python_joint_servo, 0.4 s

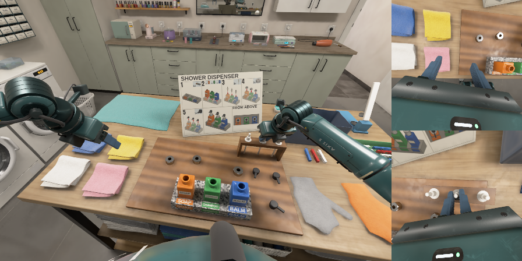R joints 57 33 -57 81 -130 73 24, 617 -193 123, 43 11 -90, 25 -97 0, 13. L joints 77 85 -74 130 -103 73 37, 406 324 239, 40 -7 -91, -17 -98 0, 68. Torso joints 485. Base. Camera 112 12 580, 74 11 -66, 14 -99 0
right.servo_j([0.992, 0.579, -0.997, 1.409, -2.264, 1.281, 0.424])
right.gripper.move(0.013)
left.servo_j([1.336, 1.485, -1.293, 2.269, -1.803, 1.272, 0.639])
left.gripper.move(0.068)
torso.move(0.485)
base.move(0.000, 0.000, 0.000)

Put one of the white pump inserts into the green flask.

right.servo_j([1.010, 0.584, -0.990, 1.425, -2.253, 1.307, 0.427])
right.gripper.move(0.000)
